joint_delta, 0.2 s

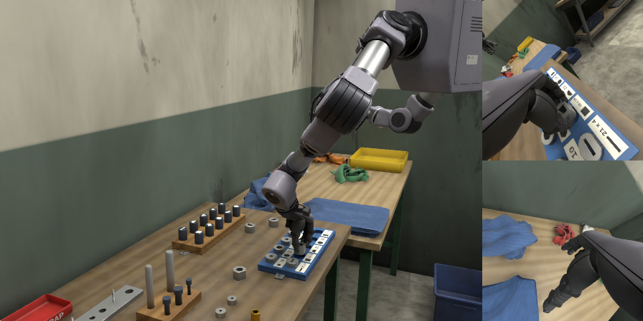R joints 31 -10 76 163 78 -167, 623 -92 207, -13 -1 -99, 97 -19 -12, 96, tips 15 -12 123, 26 105 124, 5 106 125, -16 106 122, -40 102 103. L joints -48 54 109 89 -40 -86, 150 390 54, 0 0 -100, -32 95 0, 28, tips 15 -23 124, 22 -65 125, 5 -67 125, -12 -43 56, -28 -40 51. Torso joints 678. Base. Camera -702 1149 585, 82 -53 -24, -54 -84 0

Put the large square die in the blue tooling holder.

L497488497485510491485t502478494i499510497m500512495r500500500l500500500 B500500500
